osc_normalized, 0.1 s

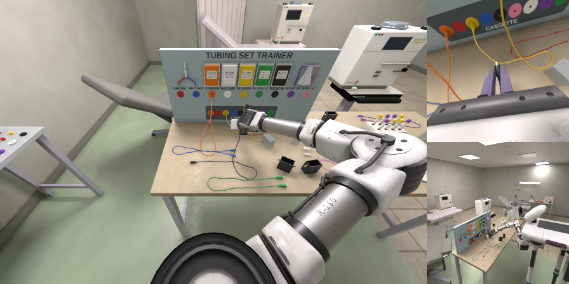R 865 -134 111, 67 0 -74, 0 -100 0, 11. Base. Head 0 45. Camera 251 0 625, 71 0 -71, 0 -100 0

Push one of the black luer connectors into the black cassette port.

[0.096, 0.002, -0.024, 0.000, 0.000, 0.000, 1.00, 0.000, 0.000, 0.000, 0.000, 0.000]
